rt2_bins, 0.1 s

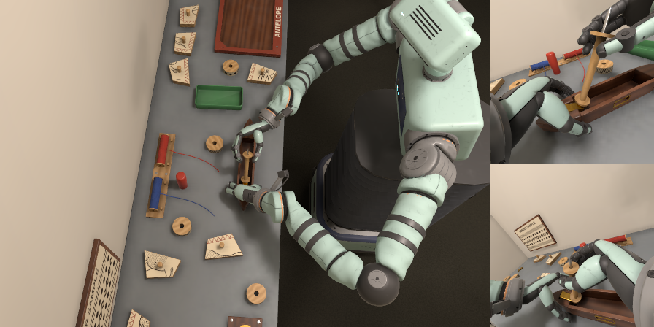R 541 179 120, -1 96 -30, 100 1 0, 24, tips 13 21 104, 18 58 105, 3 58 106. L 541 222 24, 1 -53 -85, -100 -1 0, 62, tips 13 -2 104, 18 -77 105, 4 -77 105. Base. Camera 550 690 1213, 0 -41 -91, -100 -7 4

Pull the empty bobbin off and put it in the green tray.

0 128 126 127 132 129 128 207 128 128 128 128 128 128 128 128 128 128 128 128 128 128 128 119 128 123 128 128 133 128 128 132 128 128 128 128
